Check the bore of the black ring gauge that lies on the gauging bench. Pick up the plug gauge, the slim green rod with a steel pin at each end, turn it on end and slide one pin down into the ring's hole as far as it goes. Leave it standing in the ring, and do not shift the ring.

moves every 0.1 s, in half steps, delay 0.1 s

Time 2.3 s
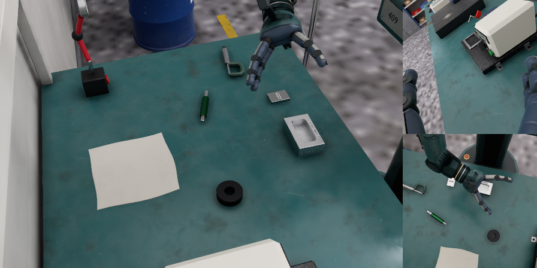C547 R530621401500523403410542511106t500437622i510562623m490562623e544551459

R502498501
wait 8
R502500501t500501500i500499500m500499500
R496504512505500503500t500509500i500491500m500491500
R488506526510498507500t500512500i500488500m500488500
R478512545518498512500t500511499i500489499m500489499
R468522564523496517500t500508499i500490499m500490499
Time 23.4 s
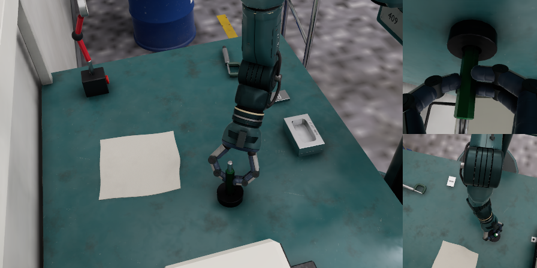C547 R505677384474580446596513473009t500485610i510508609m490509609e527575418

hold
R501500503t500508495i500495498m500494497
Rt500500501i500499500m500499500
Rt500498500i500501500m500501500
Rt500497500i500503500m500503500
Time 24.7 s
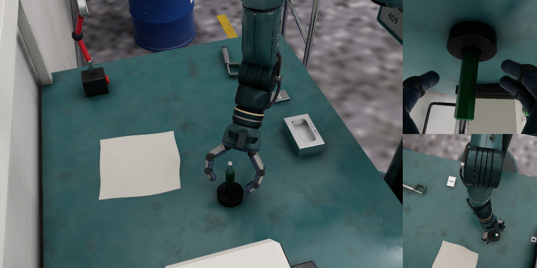C547 R505678384474580446596513473063t500461617i510538618m490538618e527575418

hold
hold
hold
hold
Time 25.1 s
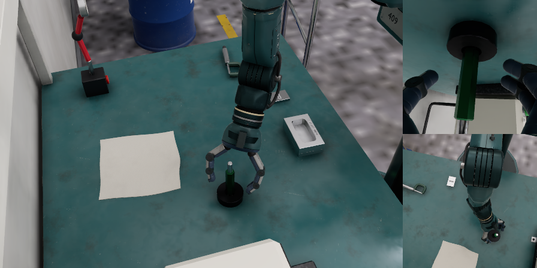C547 R505678384474580446596513473064t500460618i510539619m490539619e527575418

R504494505
R506486510
R508472518
R513460527
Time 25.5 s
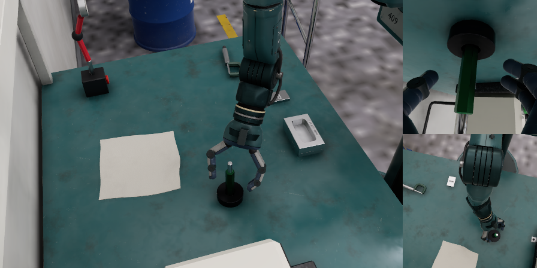C547 R506676386474580447596513473064t500460618i510539619m490539619e527574418

R516450534
R520444538
R521442541
R521440541
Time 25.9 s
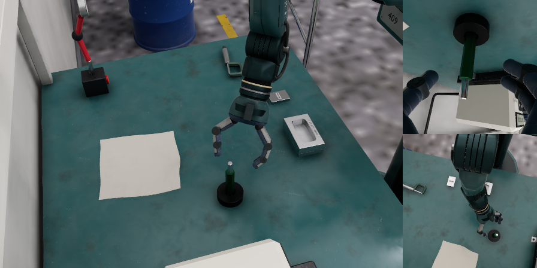C547 R509665393474580447595513473064t500460618i510539619m490539619e530563424

R517448536
R514460528
R508474518
hold
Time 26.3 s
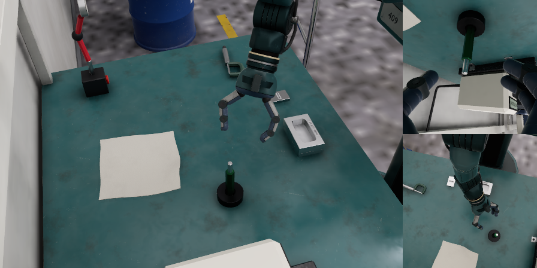C547 R513655399474580447595513473064t500460618i510539619m490539619e535553431

R501498503
hold
hold
hold
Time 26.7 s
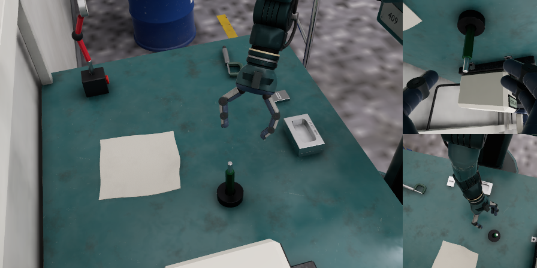C547 R513654400474580446596513473064t500460618i510539619m490539619e535551432

hold
hold
hold
hold
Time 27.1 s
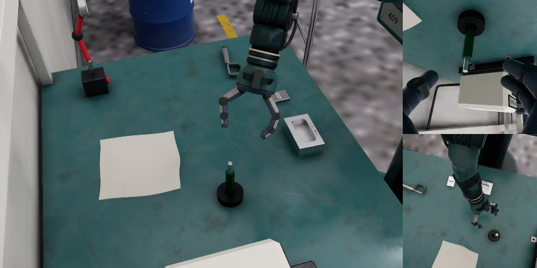C547 R513654400474580446596513473064t500460618i510539619m490539619e535551432

hold
hold
hold
hold
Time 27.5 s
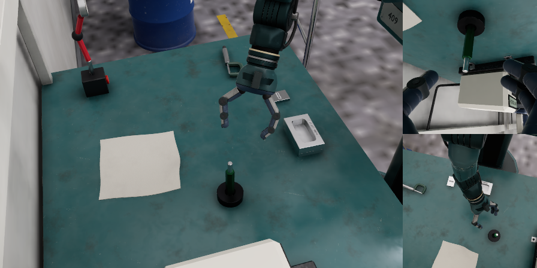C547 R513654400474580446596513473064t500460618i510539619m490539619e535551432

done
